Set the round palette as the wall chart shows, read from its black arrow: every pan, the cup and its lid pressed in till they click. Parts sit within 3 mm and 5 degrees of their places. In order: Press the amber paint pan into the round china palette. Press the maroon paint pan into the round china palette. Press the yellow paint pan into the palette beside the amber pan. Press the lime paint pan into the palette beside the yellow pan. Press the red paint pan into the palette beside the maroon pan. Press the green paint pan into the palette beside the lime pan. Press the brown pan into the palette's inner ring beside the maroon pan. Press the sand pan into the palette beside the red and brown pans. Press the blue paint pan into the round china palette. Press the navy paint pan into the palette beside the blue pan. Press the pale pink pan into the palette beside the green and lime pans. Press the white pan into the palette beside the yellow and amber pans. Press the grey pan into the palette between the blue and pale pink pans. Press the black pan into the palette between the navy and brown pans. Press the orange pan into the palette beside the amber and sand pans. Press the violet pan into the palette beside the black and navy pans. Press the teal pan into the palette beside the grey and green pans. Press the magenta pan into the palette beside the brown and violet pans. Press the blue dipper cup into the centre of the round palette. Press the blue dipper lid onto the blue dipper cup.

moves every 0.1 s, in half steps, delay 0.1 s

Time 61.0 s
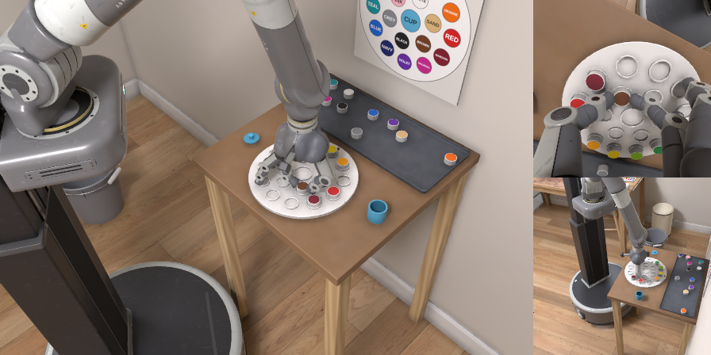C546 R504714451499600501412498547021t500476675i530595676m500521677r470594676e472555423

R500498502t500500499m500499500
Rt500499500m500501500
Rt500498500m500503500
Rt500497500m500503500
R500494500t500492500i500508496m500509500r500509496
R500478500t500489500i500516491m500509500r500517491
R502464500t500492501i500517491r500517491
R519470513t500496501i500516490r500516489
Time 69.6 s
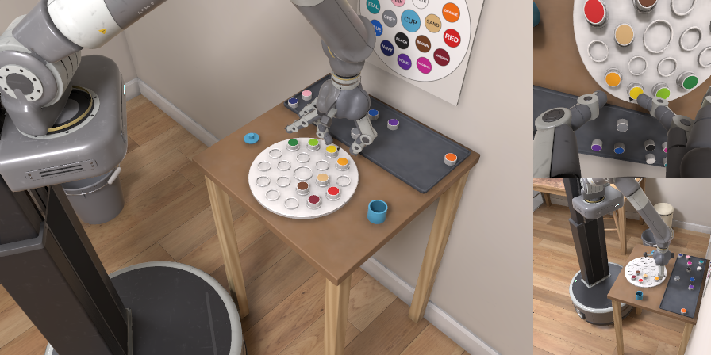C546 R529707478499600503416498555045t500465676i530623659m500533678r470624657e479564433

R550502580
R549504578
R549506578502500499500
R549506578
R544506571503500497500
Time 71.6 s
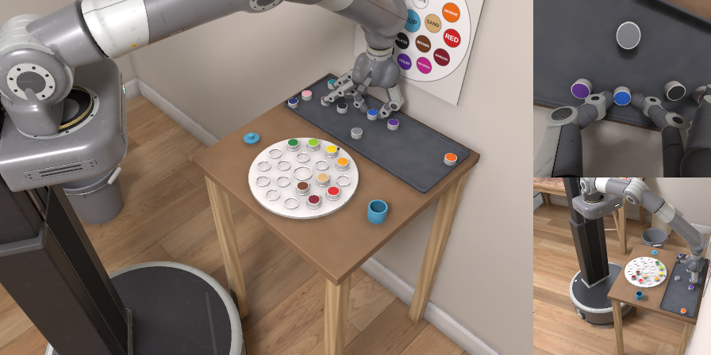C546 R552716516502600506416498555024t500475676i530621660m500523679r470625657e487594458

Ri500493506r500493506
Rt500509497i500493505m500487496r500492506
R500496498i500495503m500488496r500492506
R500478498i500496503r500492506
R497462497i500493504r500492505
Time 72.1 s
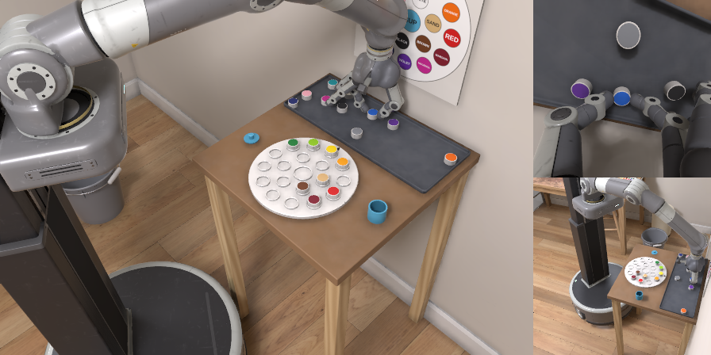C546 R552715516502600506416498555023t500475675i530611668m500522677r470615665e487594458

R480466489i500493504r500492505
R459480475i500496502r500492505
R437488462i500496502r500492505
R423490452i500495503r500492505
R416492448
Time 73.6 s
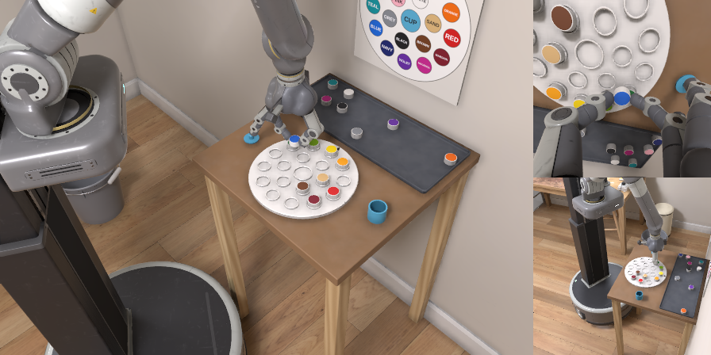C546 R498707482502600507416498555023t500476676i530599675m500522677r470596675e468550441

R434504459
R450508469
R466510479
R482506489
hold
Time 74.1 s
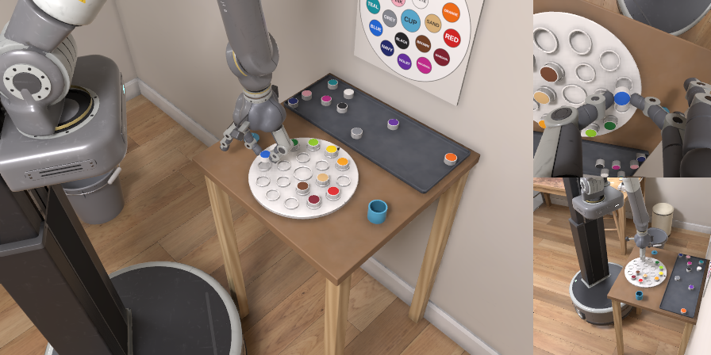C546 R482708472502600507416498555023t500476676i530599675m500522677r470596676e463545444

hold
hold
R500514502t500514495i500502498m500479492r500502499
R500526502t500522491m500468485r500503499
R502526500t500524490i500501499m500465483r500501500
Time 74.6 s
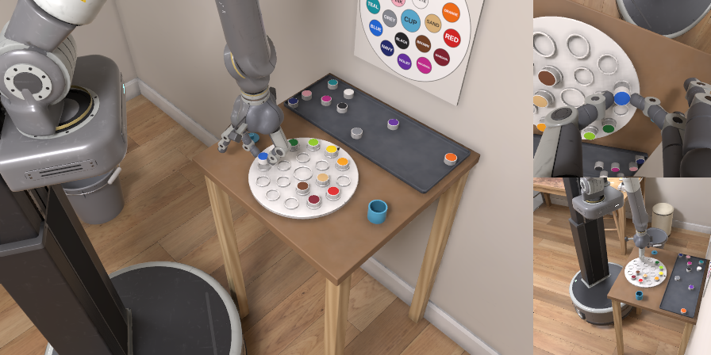C546 R481710472502600506416498555022t500476675i530599675m500521677r470596676e463546445

R502520500i500496501r500499500
R500518498i500495502m500465483r500497501
R500522500
R498520500i500498501
hold
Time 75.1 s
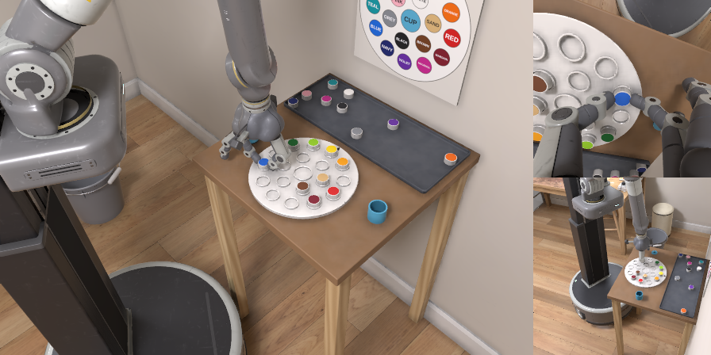C546 R481714472502600506416498555021t500478675i530596675m500521677r470595676e466549450

R500510502
R500502500
R500500500
hold
hold
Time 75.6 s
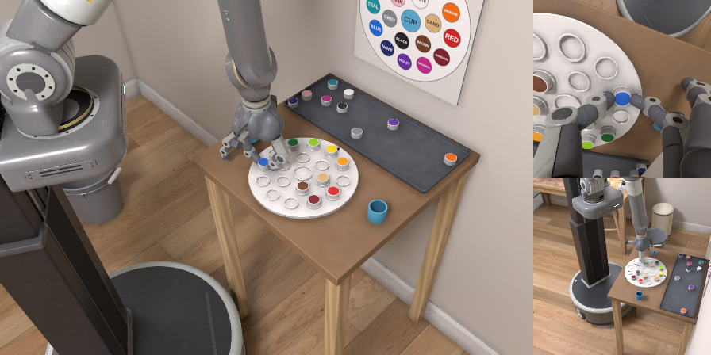C546 R481714472502600506416498555021t500477675i530595676m500521677r470595676e465549449

R500500500t500512496m500481493
R500498500t500501500m500499500
Rt500499500m500501500
Rt500497500m500502500
R500498502t500496500m500503500
R500494502
R498478500m500502500
R500464502t500498500i500512494m500502500r500512494
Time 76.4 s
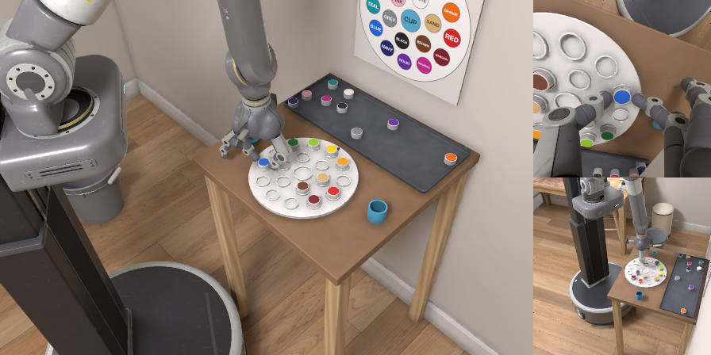C546 R481713472502600506416498555030t500472675i530595676m500526678r470595676e465548449

R507470520t500497500i500517491m500502500r500520489
R516484545498500501500i500517491m500502500r500520488
R525494574i500516489m500502500r500517488
R529496592498500501500i500514489r500512491
R530498596498500501500i500511491
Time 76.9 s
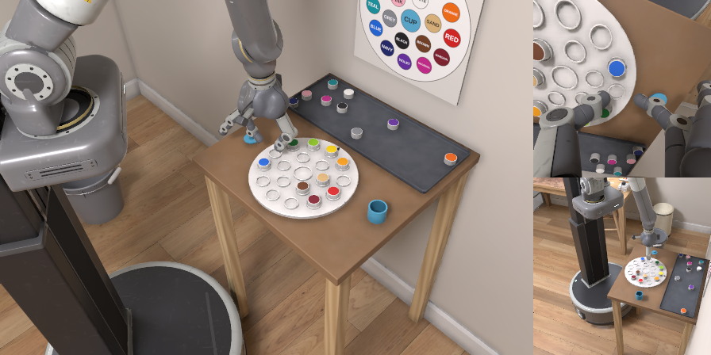C546 R485707484501600505416498555035t500470676i530615665m500528678r470618663e463546447

R530498596498500501500r500504496
R530502596r500501499
R530504596500500502500i500502499r500501499
R530504596498500501500
R530504594
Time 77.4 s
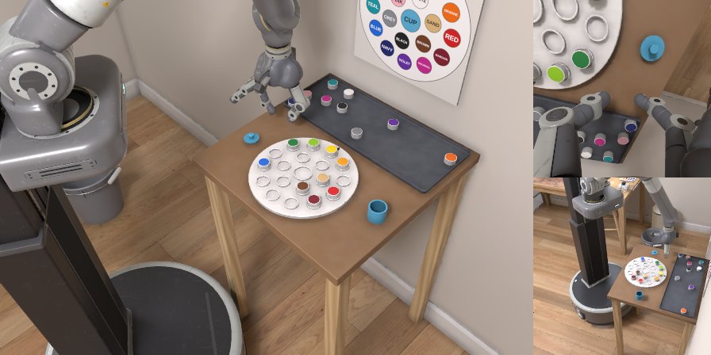C546 R493707511499600503416498555036t500469676i530625657m500529678r470624657e468555458

R528508587
R524510578500500500500
R518510558
R513510538500500500500
R508506518
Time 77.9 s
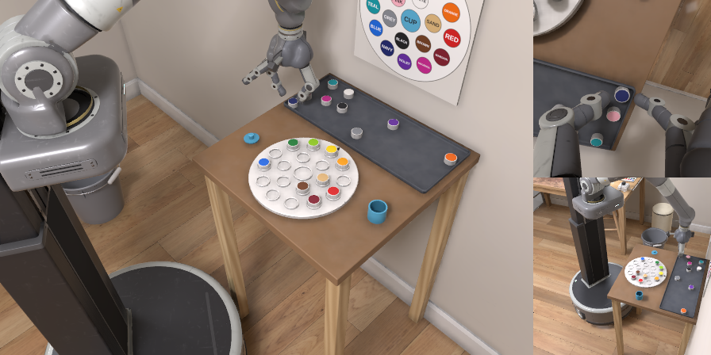C546 R500710531498600501417498555036t500469676i530625657m500529678r470625657e471567470

R503502505
R500500500
hold
R500502500
R503510497
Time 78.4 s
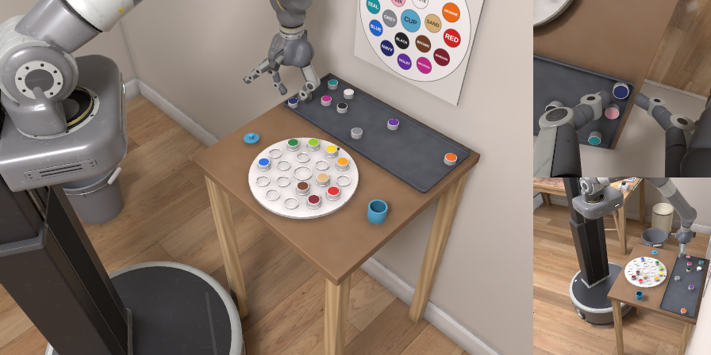C546 R500710533498600501417498555036t500469676i530625657m500529678r470625657e472569471

R506518493
R505518495
R503512497
R505506495
R513502491
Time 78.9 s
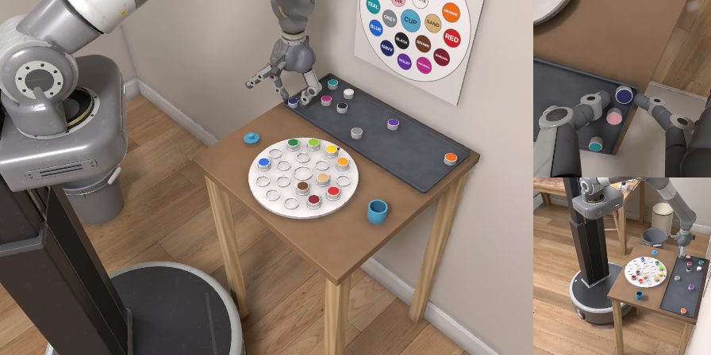C546 R501714532498600501416498555036t500469676i530625657m500529678r470625657e473571472

R517500488
R517500488
R517500490
R515500491
R503500497
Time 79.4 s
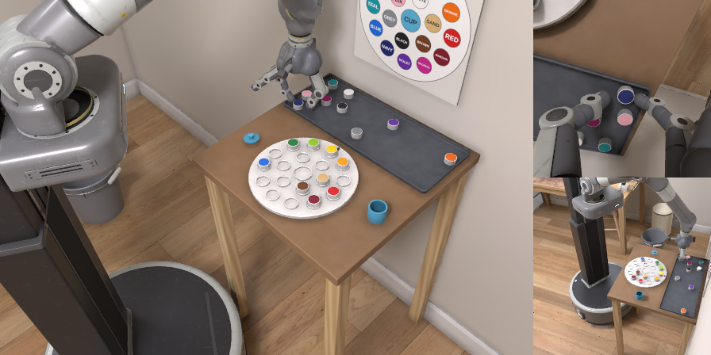C546 R506714529498600501417498555036t500469676i530625657m500529678r470625657e475572469

R493502504
R492506506
R498508501
hold
hold
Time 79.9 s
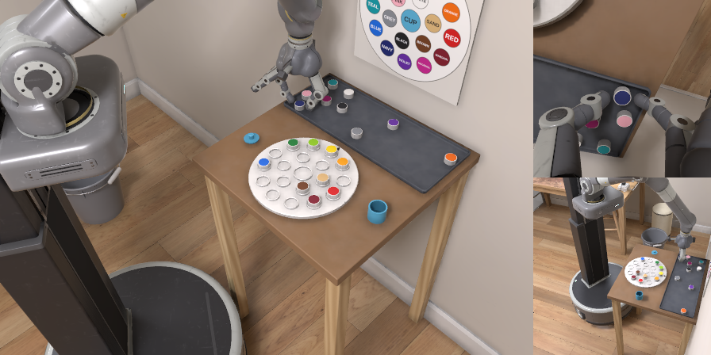C546 R505715529498600501416498555036t500469676i530625657m500529678r470625657e475573470

R498500500
hold
Rt500503500m500497500
R498500501t500511500m500489500
hold
R498502501t500501500m500499500
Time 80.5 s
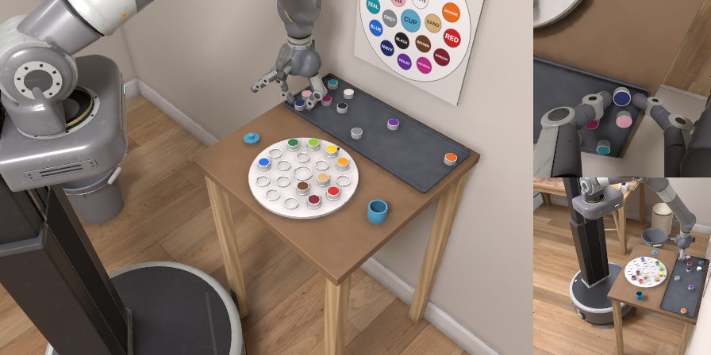C546 R505716529498600501417498555026t500474676i530625657m500524678r470625657e475573470

Rt500502499i500498502m500495498r500497502
Rt500505498i500494505m500490496r500493506
Rt500508497i500493506m500487495r500493506
Ri500492506m500489496r500492506
R500496500t500508497i500492506m500488496r500492506
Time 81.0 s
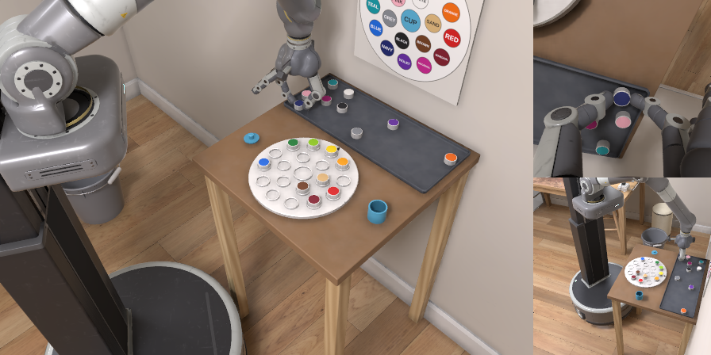C546 R505716529498600501417498555023t500475675i530619662m500522677r470619662e475573470

R500478500i500492506r500492506
R499460496i500492505r500492505
R493464478t500508498i500492505r500492505
R482480454i500492505r500492505
R476488430i500492505r500492505
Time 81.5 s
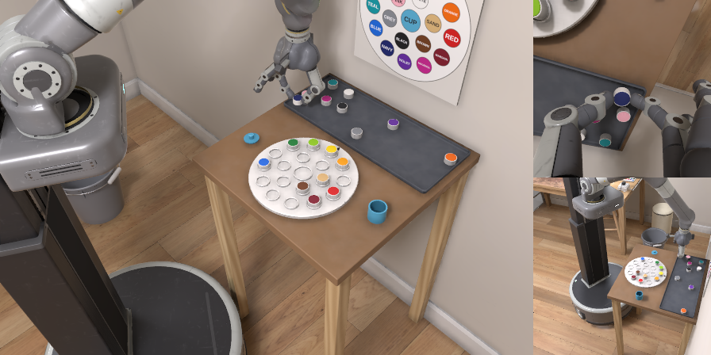C546 R503709526499600501416498555023t500476675i530607670m500522677r470607670e473568468

R470490412i500492505r500492504
R468492405
R468494405
R468494405r500496501
R468496405
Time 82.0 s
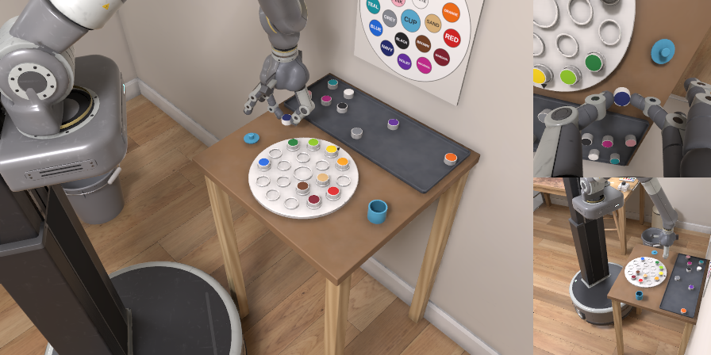C546 R495707502499600502417498555023t500476675i530599675m500522677r470597675e470556456

R468498405
R468498405
R468498405498500501500
R468500405
R470504412
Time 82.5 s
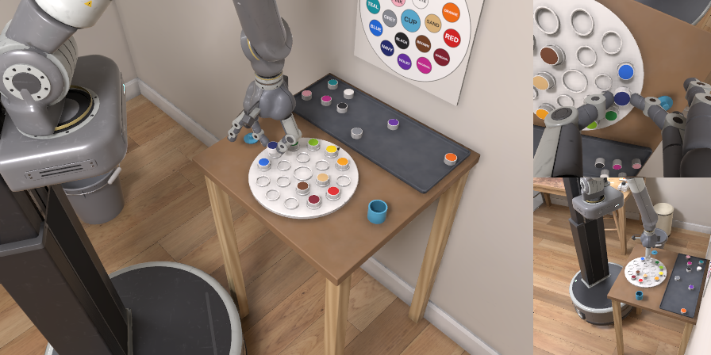C546 R486706476499600501416498555023t500476675i530599675m500522677r470594676e465547444

R476504424
R481506444
R486508464
R493506480
hold
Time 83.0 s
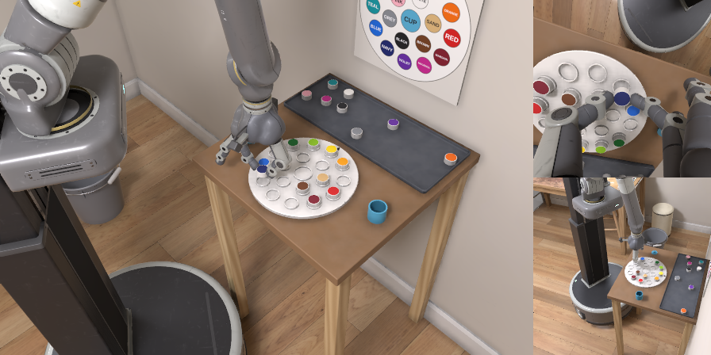C546 R481708460498600501416498555023t500476675i530599675m500522677r470594676e463544437

hold
hold
R502516500t500511496i500501499m500485495r500502500
R502528500t500518493i500502498m500474489r500505498
R502526500t500524490i500501499m500466484r500503499
R500520500i500498500r500499500
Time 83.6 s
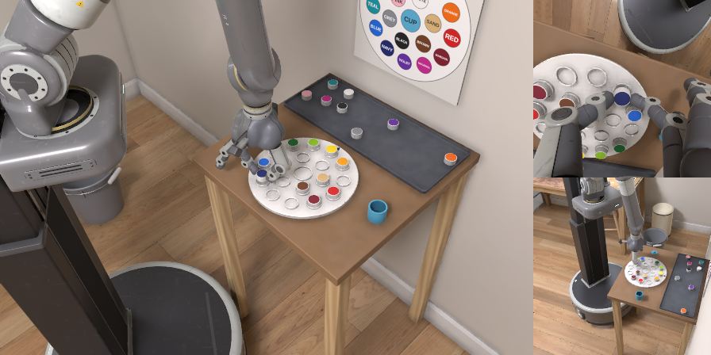C546 R481711459498600501416498555022t500476675i530599675m500522677r470596676e465547439

R498520500i500496502m500465484
R500522500i500496502r500498501
R500520500
R500516502
R500508502
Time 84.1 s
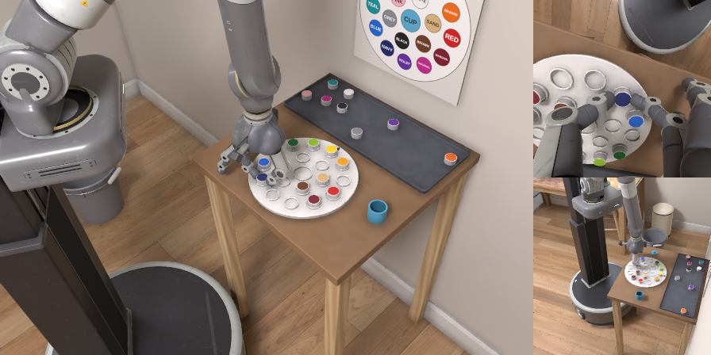C546 R481714459499600501416498555020t500478674i530596676m500522677r470596676e467549442

R500502500
R500502500
R500502500
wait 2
R500500500t500511496m500481493
R500498502t500501500m500499500
Rt500499500m500501500
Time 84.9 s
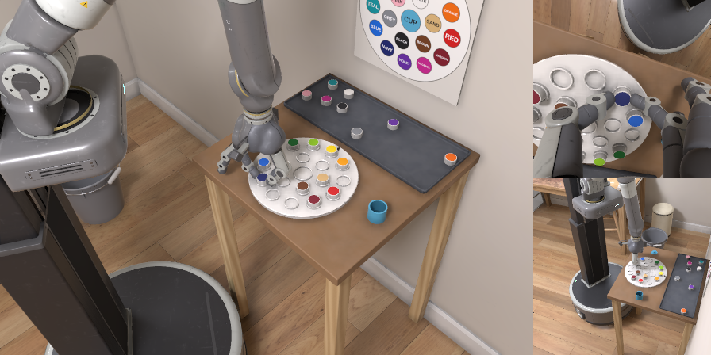C546 R481714459498600501416498555022t500477675i530595676m500522677r470595676e467549441

Rt500498500m500503500
R502498500t500497500m500503500
R500494500t500492500i500508496m500508500r500508496
R500478500t500490500i500517491m500509500r500518490
R501464502500498500500t500492500i500523486r500520488
R507470522500490500500i500519487r500519488
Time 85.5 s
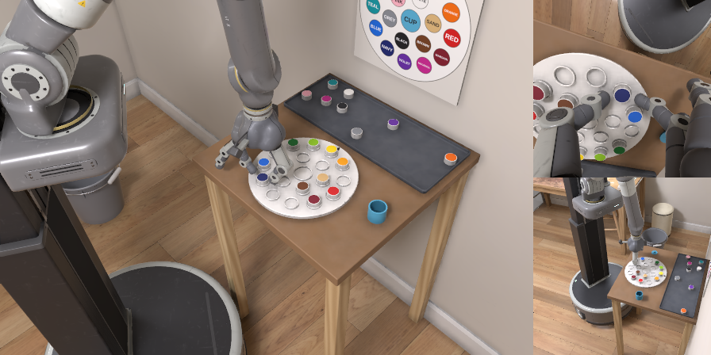C546 R481710460498600501416498555040t500468676i530606671m500531677r470606670e465547439

R514486545500482500500i500512491r500513490
R526494570500478500500i500508493r500509493
R532496588500474500500
R534498595500472500500i500502498r500503497
R534498595500474500500i500505496
